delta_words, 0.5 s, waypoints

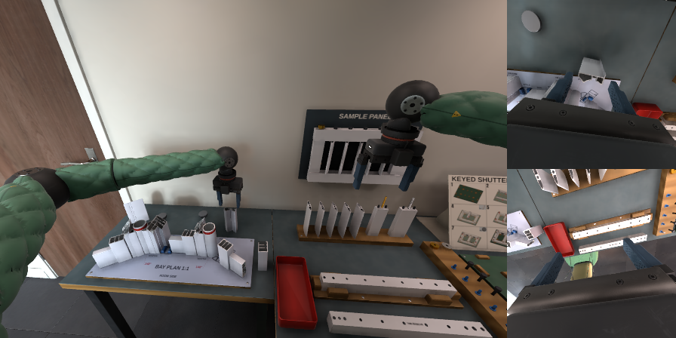R 337 265 418, 0 100 0, 100 0 -7, 110. L -102 488 625, 0 100 0, 98 0 -19, 67. Base. Camera 638, 0 46 89, 100 0 0

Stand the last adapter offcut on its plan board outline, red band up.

R away 1 tipaway 0 L down 45 away 1 B500500500
